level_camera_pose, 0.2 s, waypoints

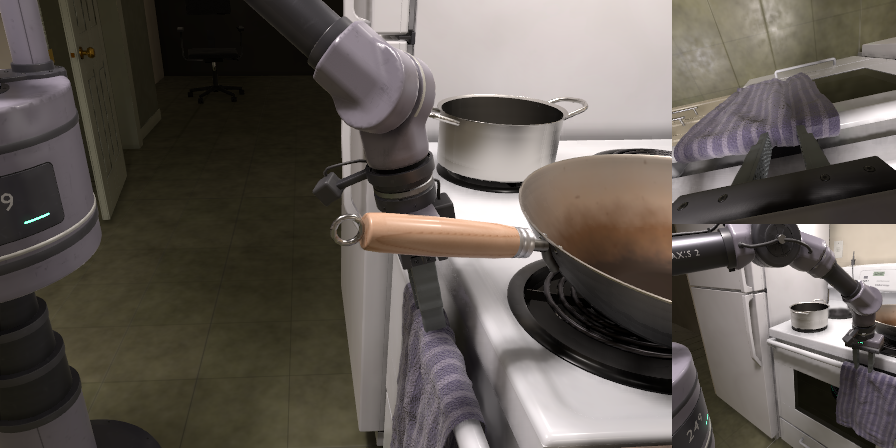R 110 365 525, 24 97 1, -7 0 100, 37. Camera 1243, 0 44 90, 100 0 0
R528591381524597501493500600037

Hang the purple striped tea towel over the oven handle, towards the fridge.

R528592382524597502493500600027
